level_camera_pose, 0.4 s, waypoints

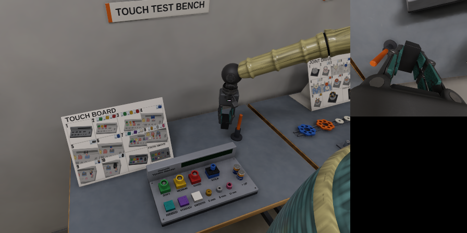R 229 651 833, 0 100 1, -99 0 13, 34. Base. Camera 799, -1 61 79, 100 1 0
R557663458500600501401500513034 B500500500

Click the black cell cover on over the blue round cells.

R558655419501600501402501480000
